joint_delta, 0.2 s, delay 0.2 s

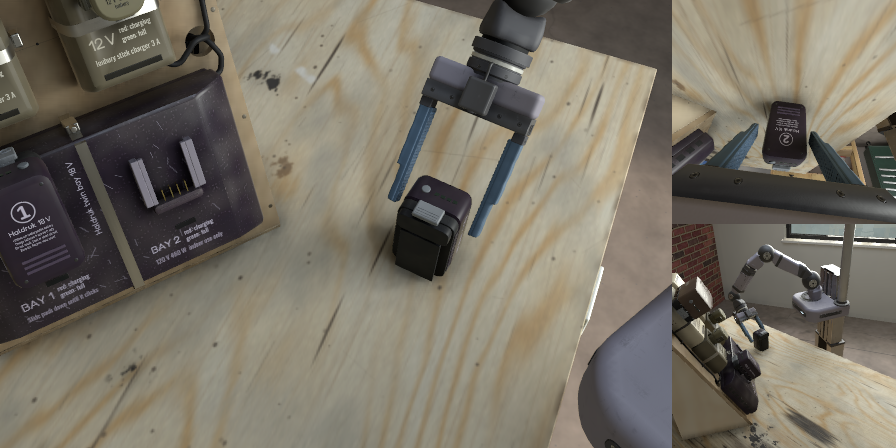R joints 16 50 96 37 70 -152, 421 59 929, -26 66 -70, -92 -38 -1, 93. Torso joints 870. Camera 41 528 1739, 44 -37 -82, -63 -78 1

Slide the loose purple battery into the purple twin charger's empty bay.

R490513519522473478500
